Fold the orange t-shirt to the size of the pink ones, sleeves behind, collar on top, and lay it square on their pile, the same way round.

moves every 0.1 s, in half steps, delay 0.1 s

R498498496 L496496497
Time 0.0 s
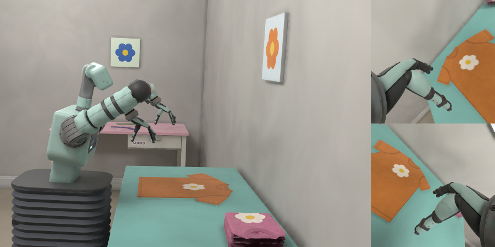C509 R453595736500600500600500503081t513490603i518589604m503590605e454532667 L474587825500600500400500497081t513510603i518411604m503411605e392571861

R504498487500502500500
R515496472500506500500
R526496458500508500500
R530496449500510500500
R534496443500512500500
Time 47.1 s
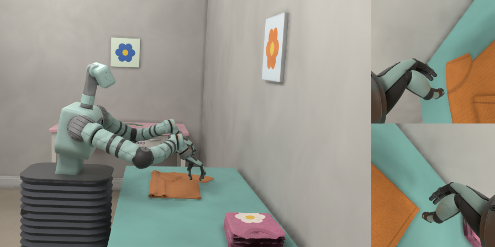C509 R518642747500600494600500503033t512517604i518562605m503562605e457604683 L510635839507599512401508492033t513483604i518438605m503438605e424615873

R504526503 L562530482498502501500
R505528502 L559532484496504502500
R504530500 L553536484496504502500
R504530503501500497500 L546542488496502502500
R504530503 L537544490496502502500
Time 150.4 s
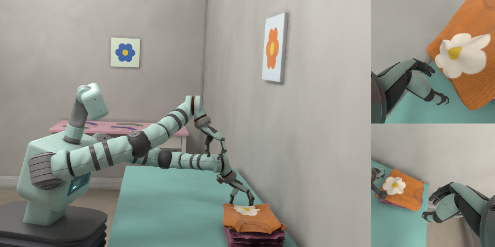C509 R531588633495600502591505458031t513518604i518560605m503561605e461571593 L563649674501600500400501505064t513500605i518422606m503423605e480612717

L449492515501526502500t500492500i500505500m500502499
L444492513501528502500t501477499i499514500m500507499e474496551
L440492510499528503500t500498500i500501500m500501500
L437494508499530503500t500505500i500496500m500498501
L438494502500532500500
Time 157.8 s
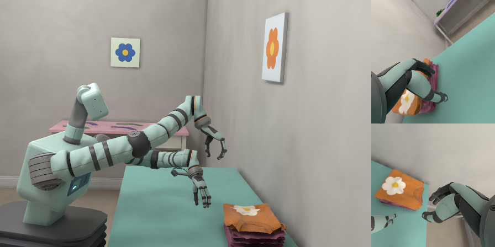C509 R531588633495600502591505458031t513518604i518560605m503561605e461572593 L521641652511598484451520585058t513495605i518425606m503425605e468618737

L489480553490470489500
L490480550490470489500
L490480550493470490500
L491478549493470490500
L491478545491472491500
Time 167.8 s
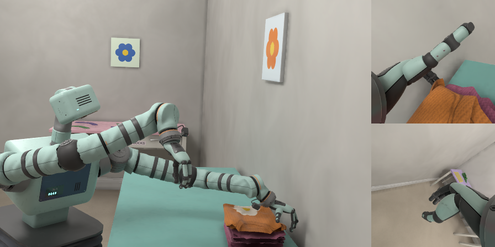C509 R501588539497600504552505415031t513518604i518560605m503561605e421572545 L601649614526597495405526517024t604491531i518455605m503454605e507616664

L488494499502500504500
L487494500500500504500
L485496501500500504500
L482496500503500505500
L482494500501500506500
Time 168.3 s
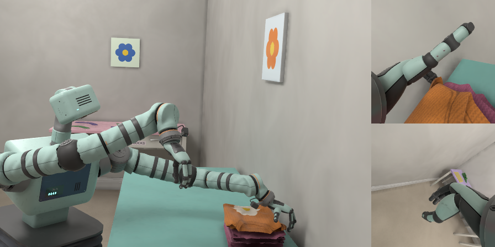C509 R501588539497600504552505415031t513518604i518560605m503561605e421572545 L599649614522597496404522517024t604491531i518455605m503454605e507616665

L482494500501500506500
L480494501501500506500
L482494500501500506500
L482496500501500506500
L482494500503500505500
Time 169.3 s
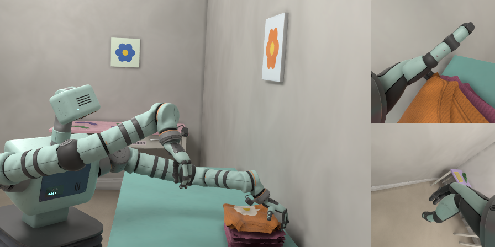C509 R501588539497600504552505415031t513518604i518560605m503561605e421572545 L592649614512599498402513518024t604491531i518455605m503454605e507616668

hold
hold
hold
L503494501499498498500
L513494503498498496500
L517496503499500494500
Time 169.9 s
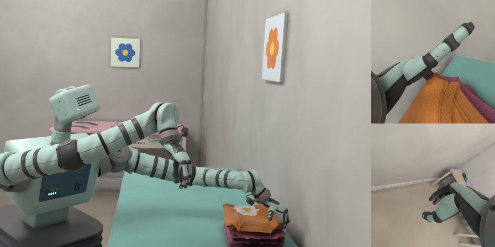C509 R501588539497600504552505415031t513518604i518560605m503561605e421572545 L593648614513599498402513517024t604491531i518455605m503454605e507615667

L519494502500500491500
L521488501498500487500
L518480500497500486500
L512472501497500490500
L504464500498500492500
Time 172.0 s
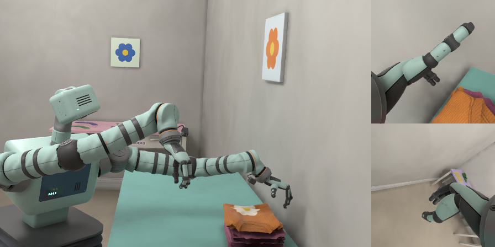C509 R501588539497600504552505415031t513518604i518560605m503561605e421572545 L594627616521598498403521512024t604491531i518455605m503454605e508608668

Rt500484500i500516500m500516500 L461468524501500502500t449514560i500468499m500466499
Rt500482500i500518500m500518500 L456464529500502504500t427512547i500477498m500477499
Rt500482499i500515500m500518500 L449462533t436507526m500485500
Rt500487499i500510499m501513500 L447460536500502504500i500491499m500492500
Ri500506499 L442458541501502506500
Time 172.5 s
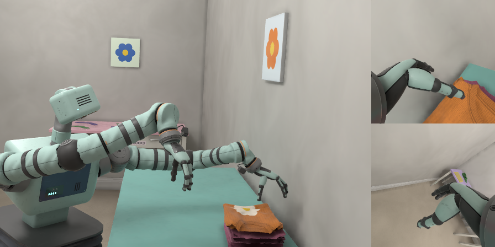C509 R501588539497600504552505415074t513496605i518583606m503583605e421572545 L584619622519598497403519513081t533510602i518415605m503414606e505603680

L439456547501502506500t492500500
Rm500501500 L438458554501502506500t495500500
L435460558499502507500e453430567
L434464556499502507500e458462555
L435466553502502508500e473520540
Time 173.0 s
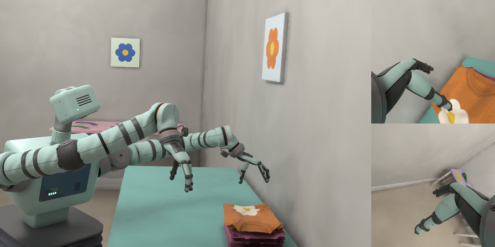C509 R501588539497600504552505415081t513490603i518587605m504590605e421572545 L568609635514599497402514515081t513511603i518412605m503410606e496588699

L438470559502502508500
L439470565
L440472567503500505500
L441474566502500508500
L444476562
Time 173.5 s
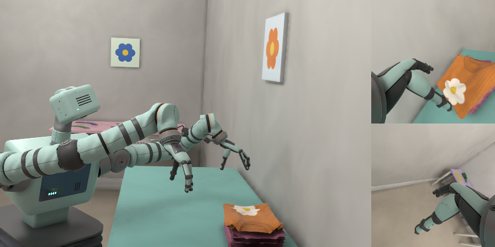C509 R501588539497600504552505415081t513490603i518587605m504590605e421572545 L551602651509600498402510517081t513511603i518412605m503410606e489599709

L449478559503502505500
L457482556503502505500
L461486551503500505500
L465488545501500506500
L468490539
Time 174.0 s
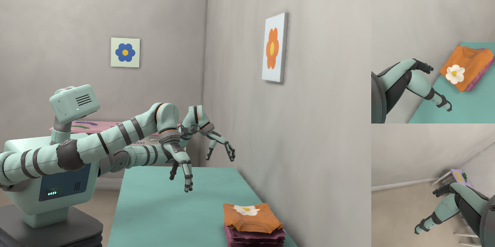C509 R501588539497600504552505415081t513490603i518587605m504590605e421572545 L538597666505600499402505519081t513511603i518412605m503410606e482605716

L480494526
hold
L496496502
hold
hold
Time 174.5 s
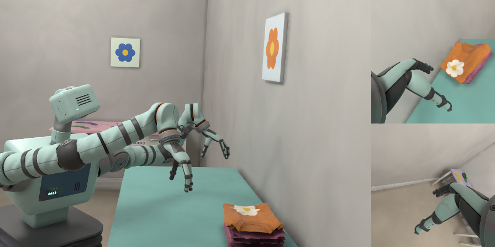C509 R501588539497600504552505415081t513490603i518587605m504590605e421572545 L534597672503600499402503519081t513511603i518412605m503410606e479606719

hold
hold
hold
hold
hold
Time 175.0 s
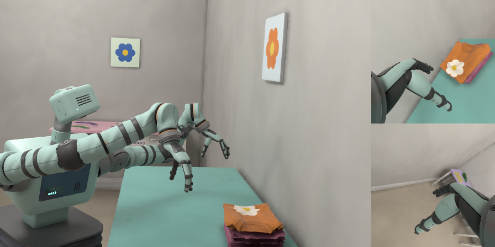C509 R501588539497600504552505415081t513490603i518587605m504590605e421572545 L534596672503600499402503519081t513511603i518412605m503410606e479606719

hold
hold
hold
hold
hold
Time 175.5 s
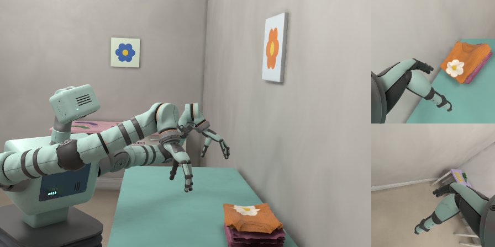C509 R501588539497600504552505415081t513490603i518587605m504590605e421572545 L534596672503600499402503519081t513511603i518412605m503410606e479606719

done
